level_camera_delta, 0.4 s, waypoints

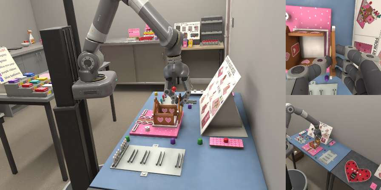R 137 411 1023, 10 100 -3, 96 -10 -27, 2, tips 0 -15 175, 30 11 177, 0 10 178, -30 10 178. Base. Camera 546, -3 34 94, 100 9 0

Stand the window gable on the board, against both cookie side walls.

R494500502499499500498t500513494i500494497m500494497r500493497 B500500500
